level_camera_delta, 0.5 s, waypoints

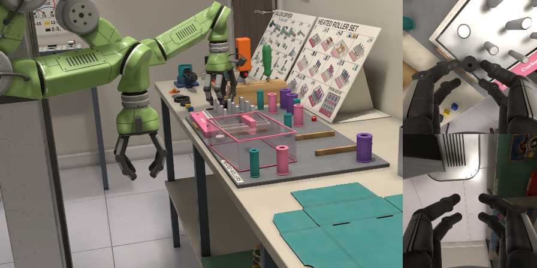R -159 432 1161, 0 100 0, 99 0 17, 29, tips 19 -22 147, 18 22 146, -18 22 147, -18 -22 146. L 37 402 1668, 0 100 0, -54 0 -84, 31, tips 18 24 146, 18 -23 147, -18 -23 147, -18 24 147. Base. Camera 1245, -2 29 96, 100 6 0

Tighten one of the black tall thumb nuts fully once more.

R500500500500499500501i500500500m500500500r500500499 L499500499500500500487t500489501i500502501m500508500r500492500 B500500500
